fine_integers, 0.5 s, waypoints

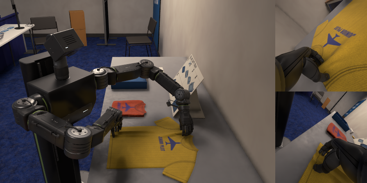R 224 148 13, 1 0 -100, -63 78 0, 36, tips 12 14 104, 17 62 105, 3 62 105, -11 60 103, -23 62 92. L 514 385 13, 0 0 -100, -71 71 -1, 37, tips 12 -12 104, 17 -61 105, 3 -61 105, -11 -60 102, -23 -63 92. Base. Camera 956 -600 808, -54 70 -46, 79 61 1
22382,14834,1317,-10480,29544,-3,3578,1208,1408,10422,1716,6249,10506,340,6243,10469,-1080,5997,10260,-2286,6166,9171,51370,38487,1321,-12034,28997,-77,3678,1222,-1183,10439,1734,-6129,10515,339,-6113,10489,-1068,-6027,10193,-2309,-6333,9185,0,0,0

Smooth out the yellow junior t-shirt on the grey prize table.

22461,14810,1003,-10488,29536,-74,2232,1298,2034,10425,1771,5553,10501,342,5479,10463,-1083,4880,10251,-2284,5203,9173,51352,38507,1067,-12030,29017,-94,2231,1215,-1974,10447,1732,-5335,10519,341,-5367,10487,-1067,-5059,10196,-2314,-5414,9186,46,-58,-7
